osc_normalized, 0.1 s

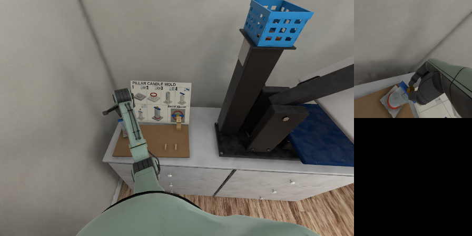R 767 8 176, 1 0 -100, 99 17 1, 5, tips 12 39 149, 27 71 150, 9 54 83, -14 50 74. Base. Camera 100 -35 814, 59 -29 -75, -44 -90 0

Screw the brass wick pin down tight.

[0.000, 0.000, 0.000, 0.000, 0.000, 0.000, 1.00, 0.000, 0.000, 0.000, 0.000, 0.000, 0.000, 0.000, 0.000, 0.000, 0.000, 0.000, 0.000, 0.000, 0.000, 0.000]
